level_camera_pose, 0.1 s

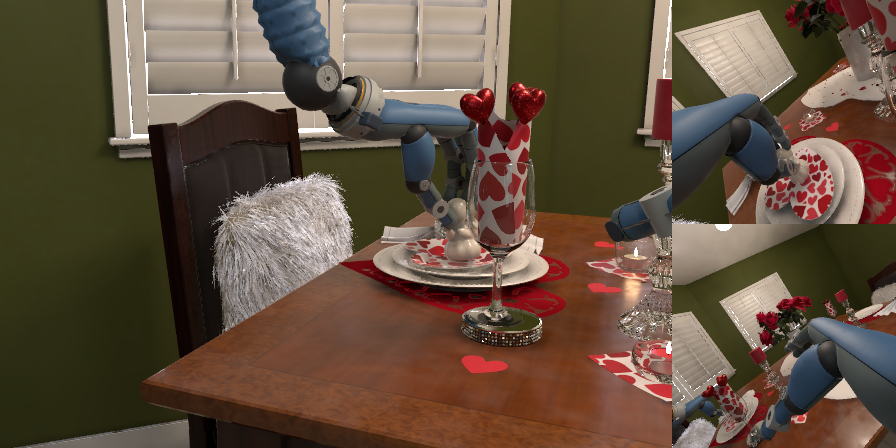R 301 88 545, -20 30 93, 92 -28 28, 154, tips 26 -17 196, 37 167 199, 7 168 200, -22 168 194. L 193 222 1130, 36 91 20, -79 42 -45, 24, tips 27 -48 197, 37 -95 199, 7 -101 200, -22 -93 194. Camera 343, 0 22 98, 100 0 0
R575522386480530593592472528154t500500500i500500500m500500500r500500500 L548556533536591520421542455024t500500500i500500500m500500500r500500500

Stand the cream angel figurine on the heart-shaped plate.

L548557533536591520421542455010t499491498i500502499m501507497
